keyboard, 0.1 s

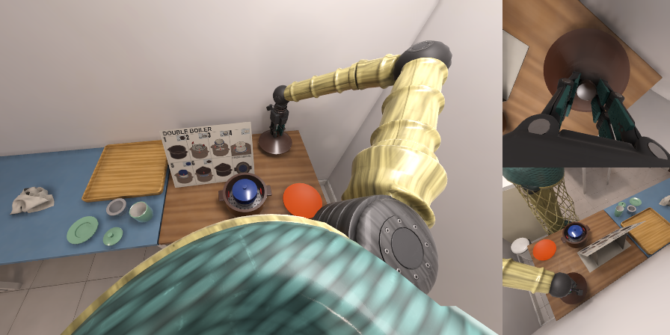R 143 734 772, 0 100 0, 90 0 44, 31. Head -35 54. Camera 850, 0 81 58, 100 0 0

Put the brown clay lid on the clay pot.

> d2 r14 s18 x9
